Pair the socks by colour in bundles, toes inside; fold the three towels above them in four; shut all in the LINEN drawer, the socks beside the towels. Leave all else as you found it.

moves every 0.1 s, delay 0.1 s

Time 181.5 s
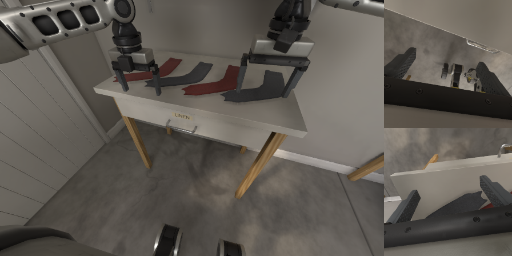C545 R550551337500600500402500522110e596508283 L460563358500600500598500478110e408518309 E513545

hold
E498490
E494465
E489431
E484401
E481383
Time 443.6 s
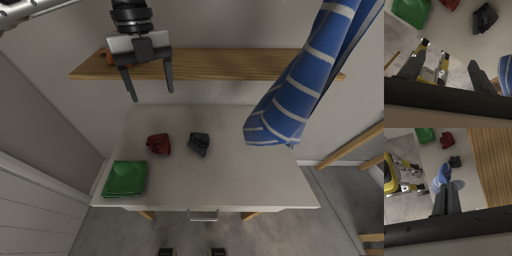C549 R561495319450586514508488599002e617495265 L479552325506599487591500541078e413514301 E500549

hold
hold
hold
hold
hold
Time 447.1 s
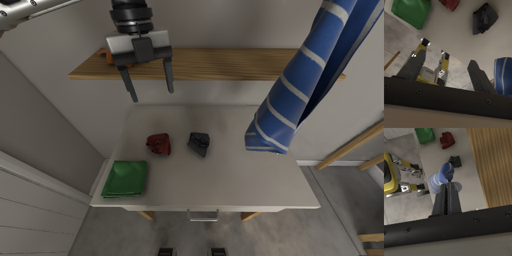C549 R561495319450586514508488599002e617495265 L479552325506599487591500541078e413514301 E500549

hold
L501502499496494496505
L502504498492489493500
L502504498491487492500
L503504498492487491500
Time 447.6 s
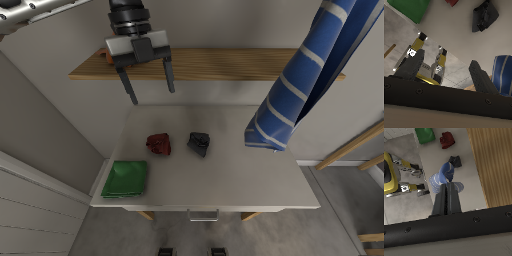C549 R561495319450586514508488599002e617495265 L480553324512598482587498549083e411516301 E500549

L504504497492488491500
L503504497491488491500
L503503498491487491500
L503503499491487492500
L503503499491488492500
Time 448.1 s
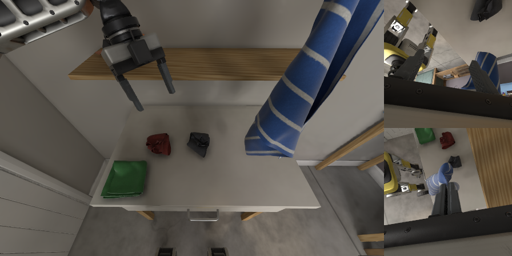C549 R561495319450586514508488599002e617495265 L481555323534590472572494569083e405522298 E500549

L503503499492488491500e488508492
L503503499492488491500
L503504499491488491500
L503503499491487491500
L504503499492487491500
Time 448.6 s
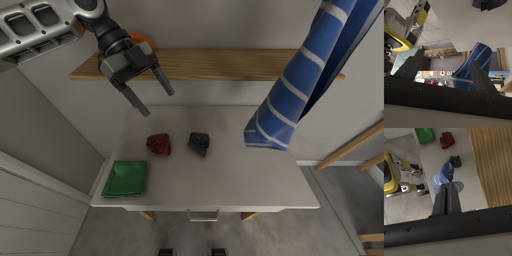C549 R561495319450586514508488599002e617495265 L483557322555578468553497585083e399528294 E500549

L508503498495489490500
L513503497497490489500
L515503496498490488500
L515503496498490488500
L515503497498490488500
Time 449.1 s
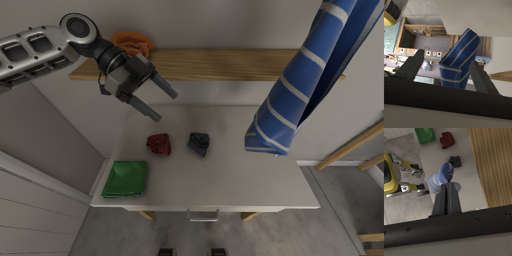C549 R561495319450586514508488599002e617495265 L489558321575562476533497594083e393535288 E500549

L515503497498490488500
L515503497498489488500
L514503497499489488500
L514504496499490488500
L514504496498490488500
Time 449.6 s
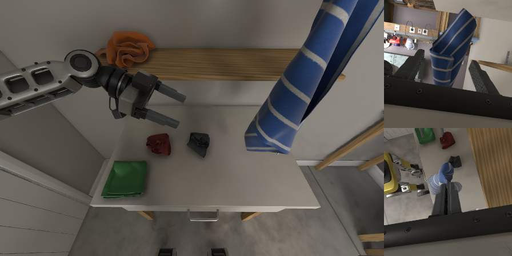C549 R561495319450586514508488599002e617495265 L497560319590542491512495599083e389542282 E500549

L514503497498490488500
L513502497498490488500
L513503497498490488500
L512503497499491489500
L507501499499494493500
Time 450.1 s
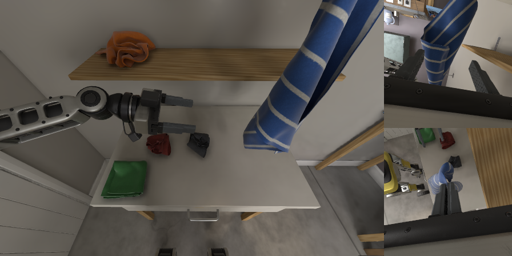C549 R561495319450586514508488599002e617495265 L504562317598520508492499600083e388550278 E500549

L502500500
hold
hold
hold
E497499
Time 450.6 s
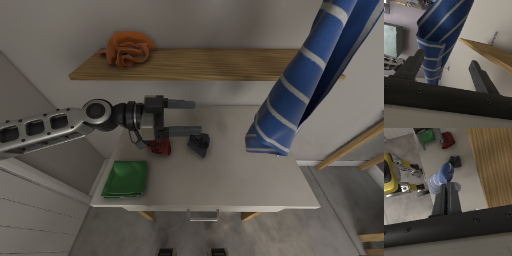C549 R561495319450586514508488599002e617495265 L506562317598514513487501599083e388553277 E500549

E479493
E450483
E423474
E411470
E422474
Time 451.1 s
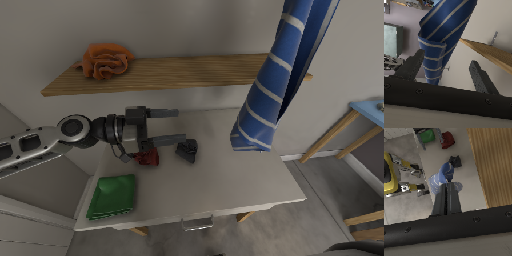C545 R546496327449586506491488599002e611496283 L492563316594514530470501595083e383554256 E490545

E450484
hold
hold
hold
hold
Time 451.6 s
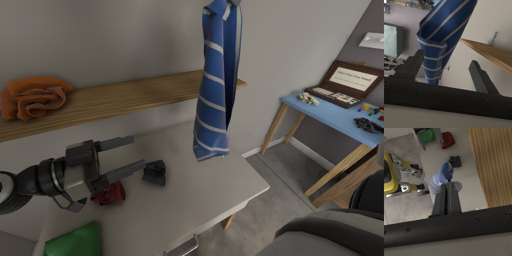C540 R519497335449586492464488593002e593497310 L470565309583514554445500584083e381556221 E474540

hold
hold
hold
hold
hold
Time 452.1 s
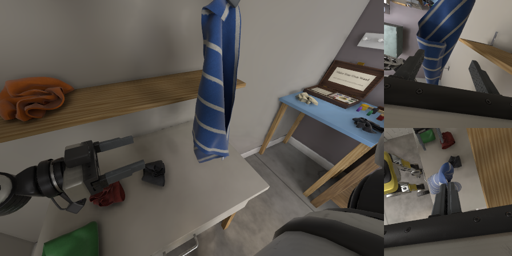C540 R519497335449586491464488592002e593497310 L470565309583514555445500583083e381556221 E474540

hold
hold
hold
hold
hold
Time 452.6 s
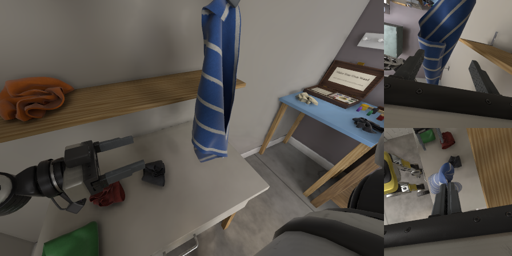C540 R519497335449586491464488592002e593497310 L470565309583514555445501583083e381556221 E474540

hold
hold
hold
hold
hold
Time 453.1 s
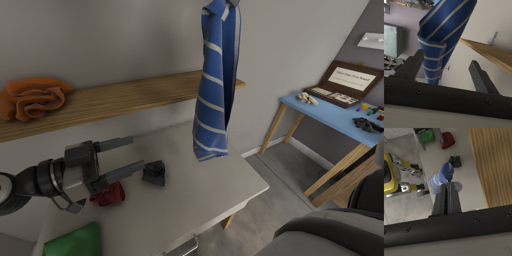C540 R519497335449586491464488592002e593497310 L470565309583514555445501583083e381556221 E474540

hold
hold
hold
hold
R500500500497505499500 L501503500
R500500500494510499500 L501505500501500500500
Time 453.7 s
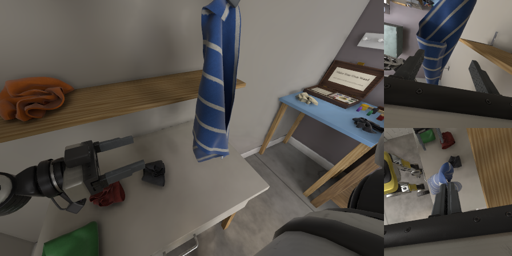C540 R519497335449586491465488593002e593497310 L470565309583514555445500583083e381556221 E474540

R500500500493512499500e501496496 L501506500501500499500
R500500500493512499500 L501506499
R500499499493512499500 L501507499
R500499500493512499500 L500506500
R500500500493512499500 L501506500
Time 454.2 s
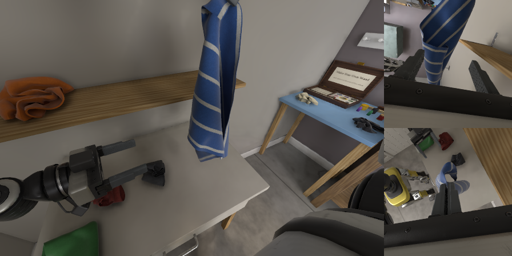C540 R519497334449586491487502599002e593496309 L471568309583513555445500583083e382559220 E474540

R500500500493512499500 L501506500501500499500
R500500500493512499500 L501507500
R500500500493512499500 L501507499e501502500
R500500500493512498500 L501506499
R500500500493512498500 L501506500
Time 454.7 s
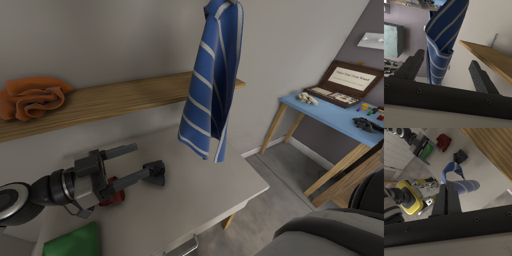C540 R519497335449586491510516598002e593495308 L471572308583512555445500583083e383562220 E474540

R500500500493511499500 L501506500
R500500500493511499500 L501506500501500499500
R500500500493512499500 L501506500
R500500500494512499500 L500507499
R500500500494512499500e501496496 L500506499
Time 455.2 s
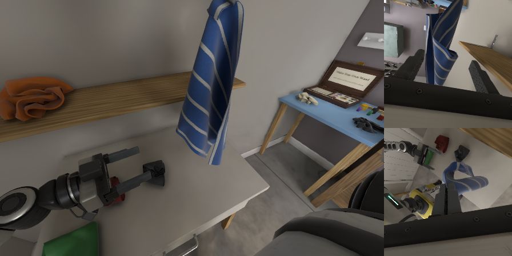C540 R519497335449586491532528591002e593495308 L472575308583511555445500583083e385565219 E474540

R500500500493512499500 L501506500
R500499500493512499500 L502506500
R500500500493512499500 L501507500
R500500500493512499500 L501507500
R500500500493511499500 L501506499
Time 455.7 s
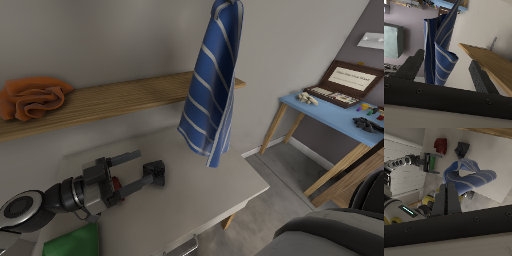C540 R519497335449586492552538576002e594493306 L472579308583511555445500583083e386567219 E474540

R500500500493511499500 L501506499501500499500
R500500500493512498500 L500506500
R500500500493512498500 L500506500
R500500500493512499500 L501506500
R500500500493512499500 L501506500
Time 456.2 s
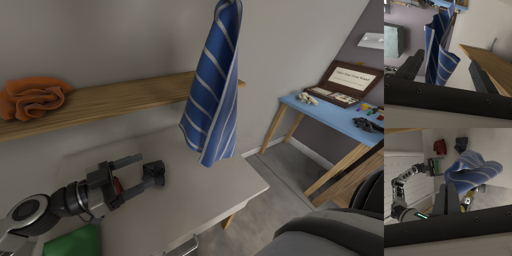C540 R519497335450586491568546557002e594493306 L472582308583509555445500583083e388571217 E474540

R501499500493512499500 L501506500
R500499500493512499500e501496496 L501506499
R500500500493512499500 L501506499
R500500499493512499500 L501506500
R500500500493511499500 L500507500
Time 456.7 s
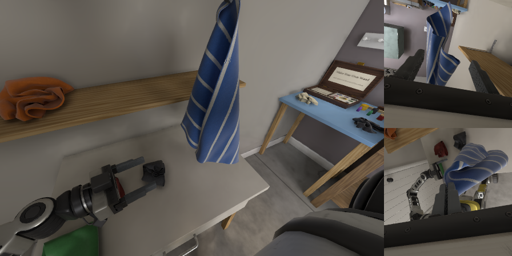C540 R519497335449586491580551533002e594491304 L473585308583509555445500584083e389573217 E474540

R500500500493511499500e499503503 L500507500
R500500500493512498500 L501506500500500499500
R500500501493512498500 L501506500
R500500500494511499500 L501505499
R500500500496507500500 L501503500
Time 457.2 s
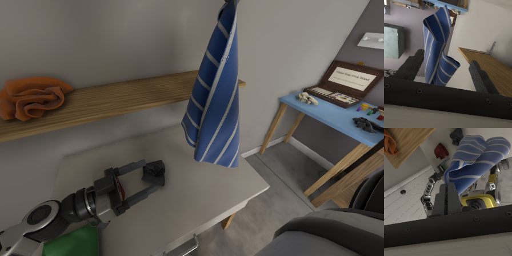C540 R519497335449586491586551508002e594491305 L473589308583509555445500583083e391576216 E474540

hold
R500500500500500500500 L500501500
hold
hold
hold
hold
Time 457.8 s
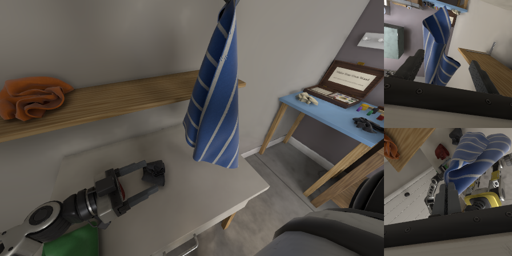C540 R519497335449586491586551503002e594491304 L474589308583509555445500583083e391576216 E474540

hold
hold
hold
hold
hold
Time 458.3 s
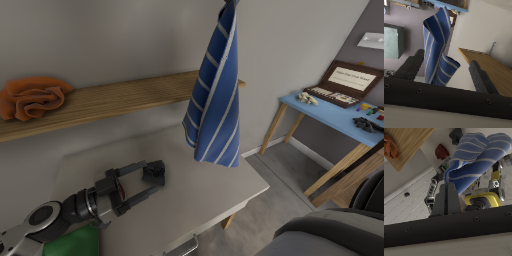C540 R519497335449586491586551503002e594491304 L474589308583509555445500583083e391576216 E474540

hold
hold
hold
hold
R497498499502497501500 L499499499501500498462
R493496499505494502500 L498498499502500497500
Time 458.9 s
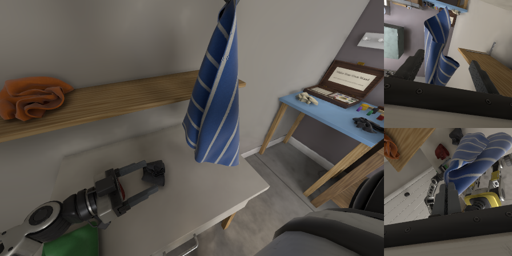C540 R519497335449586491586551503002e594491304 L474589308583509555445500583083e391576216 E474540

R491495499506492503500 L497498499503501496500
R491495499506492503500 L497498498503501496500
R491495498505492503500 L497498498502500496500
R491495498505492503500 L497498499502500496500
R491495499506493503500 L497498499503500496500
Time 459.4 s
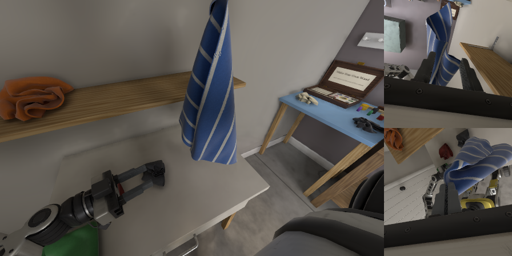C540 R514495334446584493582554521002e592491305 L472588307584500554446500584045e394581212 E474540

R491495499506493503500 L497498498503500496500
R491495498506492503500 L497498498503500496500e510510494
R491495498506492503500 L497498499502500496500
R491495499505492503500 L498498498502501496500e510510495
R492495499505492503500 L498498498503501496500
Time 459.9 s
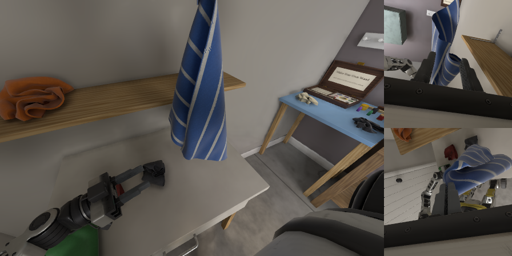C540 R509492333443582494574555539002e590490306 L470587306584491554446500584045e398585209 E474540

R492495498506492503500 L497499499502500496500e511510495
R491495498506492503500 L497498499502500496500
R491496498506492503500 L497498498503500496500e511509496
R491495499506492503500 L497498498503500496500
R492495498506492503500 L498498498502501496500e511508497
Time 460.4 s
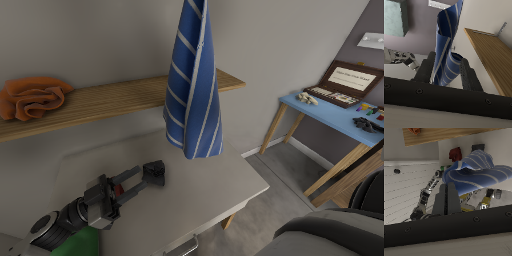C540 R504489332439579494564554555002e588489308 L469586305583482553446500584045e404590207 E474540

R492495498505492503500 L497498499502501496500
R491495498505492503500 L497499499502500496500e512508497
R491495499506492503500 L497498498503500496500
R491495498506492503500 L498498498503500496500e512508498
R491495498506493503500 L497498498502500496500
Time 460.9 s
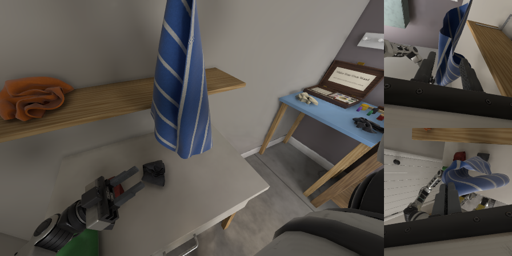C540 R500487331436577492551550570002e585489309 L467585304582474551447500585045e410595205 E474540

R492496499506493503500 L497498498502501496500
R492495499505492503500 L497498499503501496500e509505500
R491495498505492502500 L497498499503500496500
R491495498506492502500 L497498498502500497500e511506499
R491495498506492503500 L497498498502500496500e512507499
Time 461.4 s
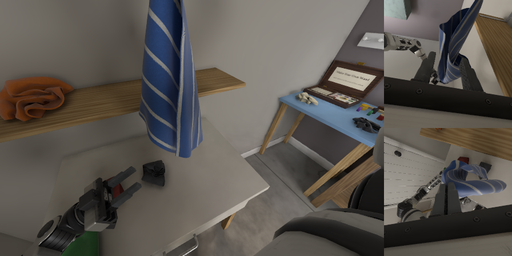C540 R495484330434574491538544582002e582488310 L465584303580465549448500585045e415598204 E474540

R492495498506492503500 L497499498502501496500
R492495498506492503500 L497498498503501496500
R491495498505493503500 L497497498503500496500
R491496498505493503500 L497498498502500496500e511505500
R491495498506492503500 L496498499502500496500
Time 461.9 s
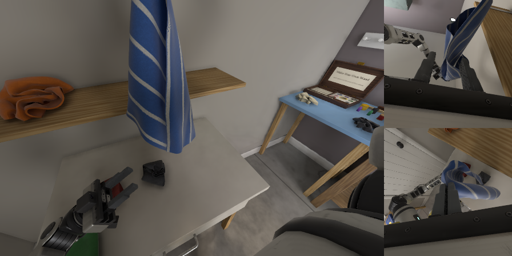C540 R490481329431572489523536591002e578487312 L464583302577457547448500586045e420600205 E474540

R492495498506492503500 L497499499502500496500e512505502
R492495498506492503500 L497499498503501496500
R491495498506492503500 L497498498503501496500
R491495498505492503500e493497500 L497497498503500497500
R492496498505492503500 L497498498502500496500e510504501
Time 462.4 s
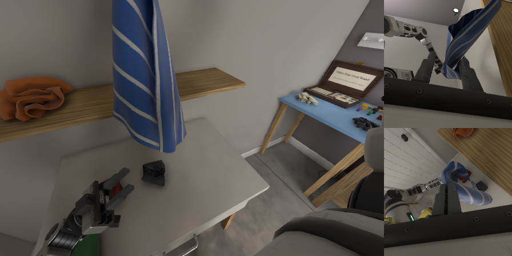C540 R485478328429569486507526596002e574487313 L462582301574449544449500586045e425602206 E474540

R492495498506492503500 L497499498502500496500
R492495498506492503500 L497498498502500496500e512504503
R491495498506493503500 L496498498503501496500
R491495498506492503500 L496499498503501496500e512503504
R492496498505493503500 L497498498502500496500e512503503
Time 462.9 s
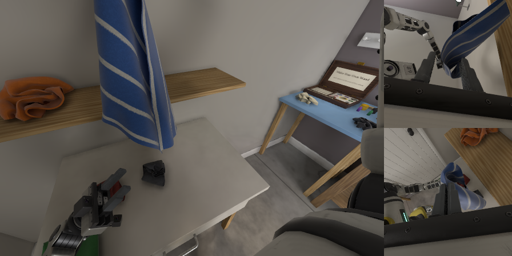C540 R480476327428567483491515598002e570486314 L460581300570442541450500586045e430604206 E474540

R496498499503496502500 L499499499501500498500
hold
hold
hold
hold
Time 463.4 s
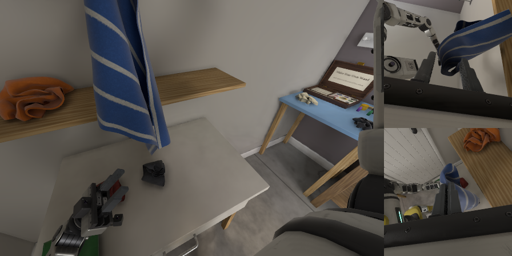C540 R478475327427566482484510598002e568486315 L459581299568438539450499586045e433605207 E474540

hold
E506500
E525501
E550503
E566505
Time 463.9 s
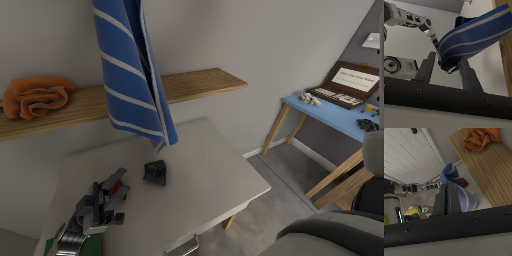C540 R481475327427566484487510599002e571486312 L461581301570439537453499588045e432605210 E476540

E560504
hold
hold
hold
hold
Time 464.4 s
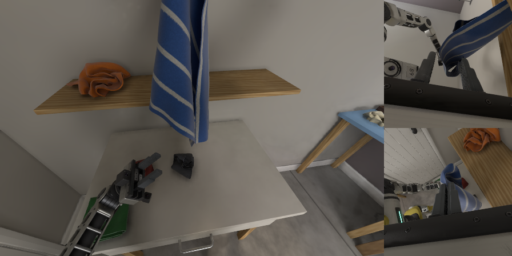C541 R507474330425566503513510599002e589485292 L480580309577439518477499597045e429605229 E491541

hold
hold
hold
hold
hold
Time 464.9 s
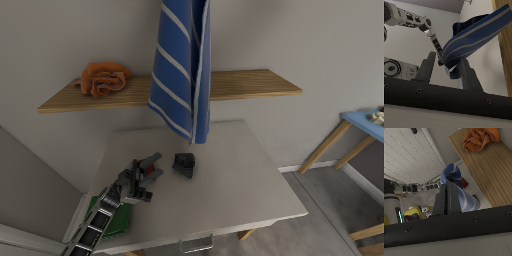C541 R507474330425566504514510599002e589485292 L481581309577439517478499597045e429605229 E491541

hold
hold
hold
hold
hold
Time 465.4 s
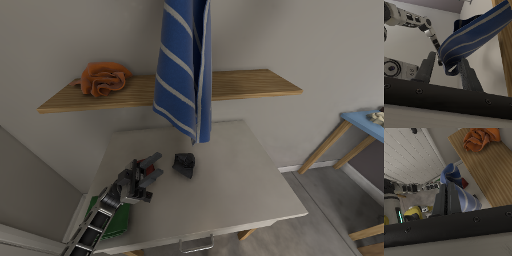C541 R507474330425566504514510599002e589485292 L481581309577439517478499597045e429605229 E491541

hold
hold
hold
hold
hold
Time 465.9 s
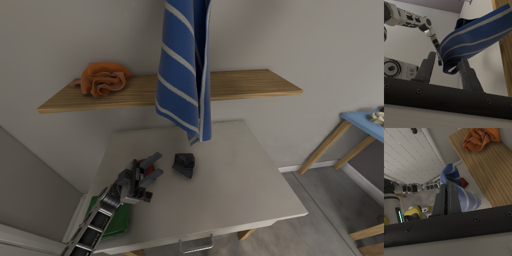C541 R507474330425566504514510599002e589485292 L481580309577439517478499597045e429605229 E491541

hold
hold
hold
hold
hold
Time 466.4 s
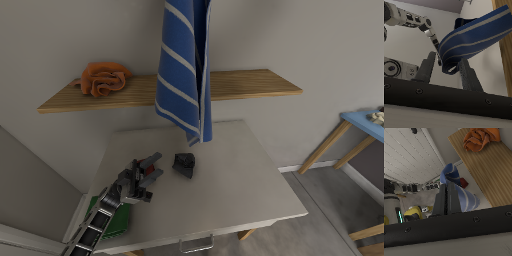C541 R507474330425566504514510599002e589485292 L481580309577439517478499597045e429605229 E491541

hold
hold
hold
hold
hold
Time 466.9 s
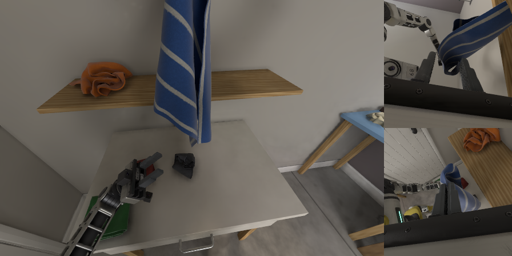C541 R507474330425566504514510599002e589485292 L481580309577439517478499597045e429605229 E491541

hold
hold
hold
hold
hold
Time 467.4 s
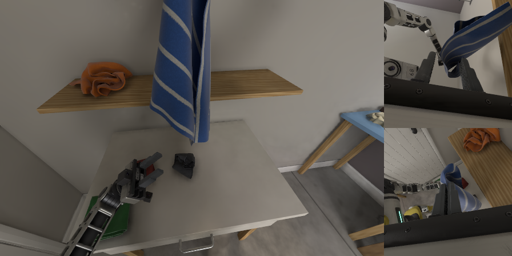C541 R507474330425566504514510599002e589485292 L481580309577439517478499597045e429605229 E491541

hold
hold
hold
hold
hold
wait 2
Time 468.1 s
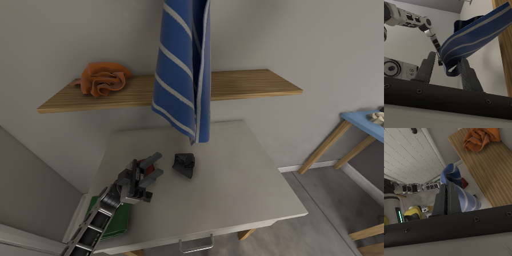C541 R507474330425566504514510599002e589485292 L481580309577439517478499597045e429605229 E491541

hold
hold
hold
hold
hold
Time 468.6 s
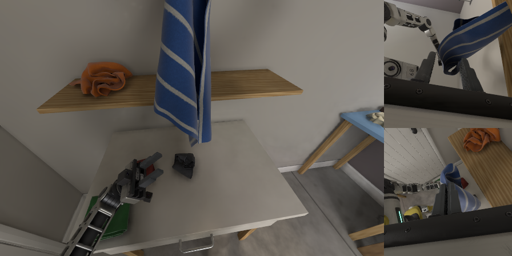C541 R507474330425566504514510599002e589485292 L481580309577439517478499597045e429605229 E491541

hold
hold
hold
hold
hold
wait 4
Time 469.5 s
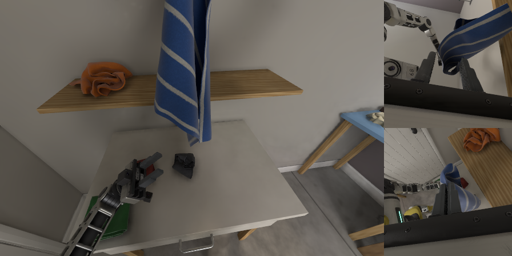C541 R507474330425566504514510599002e589485292 L481580309577439517478499597045e429605229 E491541

hold
hold
hold
hold
hold
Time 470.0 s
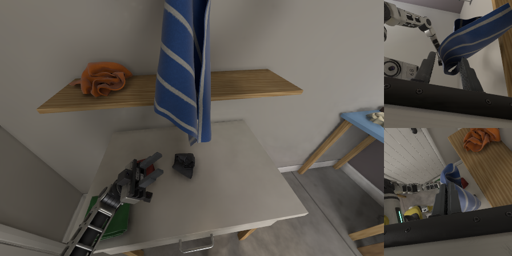C541 R507474330425566504514510599002e589485292 L481580309577439517478499597045e429605229 E491541

hold
hold
hold
hold
hold
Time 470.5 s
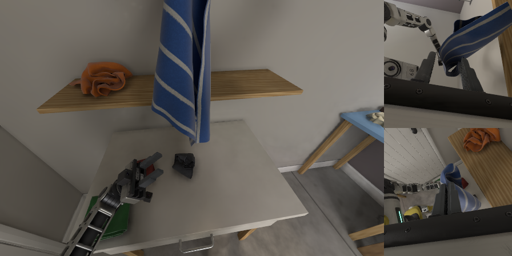C541 R507474330425566504514510599002e589485292 L481580309577439517478499597045e429605229 E491541

hold
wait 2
L507501503500499498495
L515502505500498497500
L519502506501497497500
L518502506501497497500
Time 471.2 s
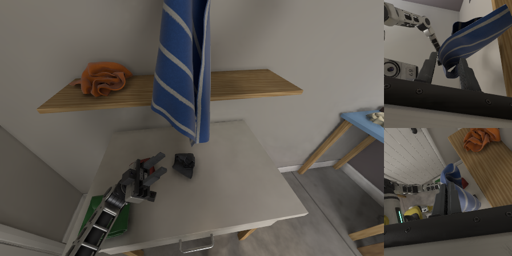C541 R507474330425566504514510599002e590485292 L484581311575437518476500597040e432605230 E491541

L517502506501497497500
L517502506500497497500
L518502506500497496500
L518502506501497497500
L517500506
